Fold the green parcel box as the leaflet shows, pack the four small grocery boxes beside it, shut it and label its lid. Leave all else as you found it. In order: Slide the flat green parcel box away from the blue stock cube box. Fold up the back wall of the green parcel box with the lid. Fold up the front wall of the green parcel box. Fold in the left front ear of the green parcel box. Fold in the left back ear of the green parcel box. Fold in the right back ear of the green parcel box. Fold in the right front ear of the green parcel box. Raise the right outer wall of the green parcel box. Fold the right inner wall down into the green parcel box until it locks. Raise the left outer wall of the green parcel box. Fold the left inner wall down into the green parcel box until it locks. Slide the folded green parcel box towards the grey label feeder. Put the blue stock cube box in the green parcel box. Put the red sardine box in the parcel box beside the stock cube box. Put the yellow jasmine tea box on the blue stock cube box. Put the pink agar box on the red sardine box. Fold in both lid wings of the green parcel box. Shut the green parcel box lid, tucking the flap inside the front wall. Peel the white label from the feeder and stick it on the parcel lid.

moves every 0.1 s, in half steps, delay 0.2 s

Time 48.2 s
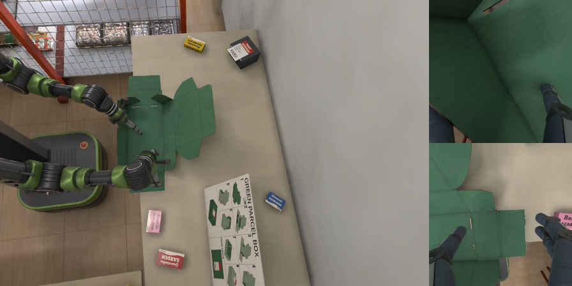C572 R470795319520598502510500400112t500435646i512564647m488564647e377768305 L426822378510599499587491452126t500576645i512426646m488426647e324783413

R587532463 Lt500495502
R565554477
R542572493
R524584506
R513588512 Lt500495502
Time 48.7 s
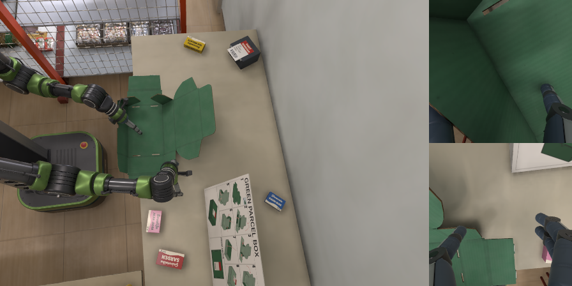C572 R489802310520598502508500400112t500435646i512564647m488564647e392755300 L426822378510599499587490452126t500576645i512426646m488426647e323783413

R498570510
R477536501500500500500 Lt500494503
R456504493
R447480488499500501500 Li500499501
R442472492
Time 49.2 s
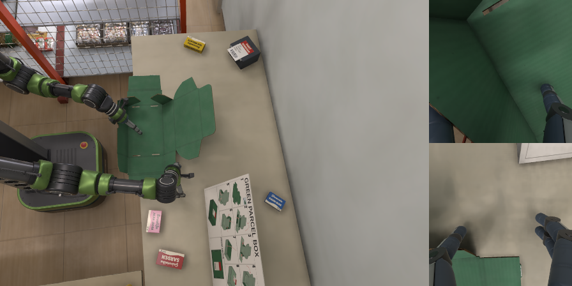C572 R489816312521598502508500400112t500435646i512564647m488564647e394753301 L426822378510599499587490452126t500576645i512426646m488426647e323783413

R443470499
R444472509500500500500t500500499 Li500502500
R445476519500500497500
R446480529502500493500
R451482538501498492500 Lt500494502
